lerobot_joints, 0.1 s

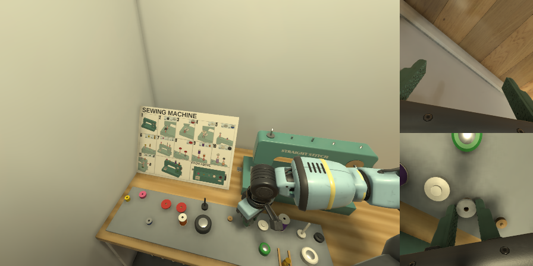R joints 79 55 -89 113 65 -76 44, 393 -264 802, 0 0 -100, -29 96 0, 27. L joints 3 8 0 32 2 -15 90, 46 355 372, 3 12 -99, -100 1 -3, 110. Torso joints 466. Base. Head -15 38. Camera 158 -23 1398, 76 -21 -61, -26 -96 0
{"right_j1.pos": 78.7, "right_j2.pos": 55.4, "right_j3.pos": -88.7, "right_j4.pos": 113.3, "right_j5.pos": 64.7, "right_j6.pos": -75.6, "right_j7.pos": 44.0, "right_grip.pos": 24, "left_j1.pos": 3.1, "left_j2.pos": 7.5, "left_j3.pos": -0.2, "left_j4.pos": 32.1, "left_j5.pos": 1.7, "left_j6.pos": -14.8, "left_j7.pos": 90.4, "left_grip.pos": 100, "t1.pos": 466.3, "forward.pos": 0.0, "left.pos": 0.0, "turn_left.pos": 0.0, "pan.pos": -15.3, "tilt.pos": 37.6}

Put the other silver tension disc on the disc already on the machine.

{"right_j1.pos": 80.6, "right_j2.pos": 56.6, "right_j3.pos": -86.9, "right_j4.pos": 114.5, "right_j5.pos": 67.4, "right_j6.pos": -78.1, "right_j7.pos": 44.9, "right_grip.pos": 19, "left_j1.pos": 3.1, "left_j2.pos": 7.5, "left_j3.pos": -0.2, "left_j4.pos": 32.0, "left_j5.pos": 1.7, "left_j6.pos": -14.8, "left_j7.pos": 90.4, "left_grip.pos": 100, "t1.pos": 466.4, "forward.pos": 0.0, "left.pos": -0.1, "turn_left.pos": 0.0, "pan.pos": -15.3, "tilt.pos": 37.6}
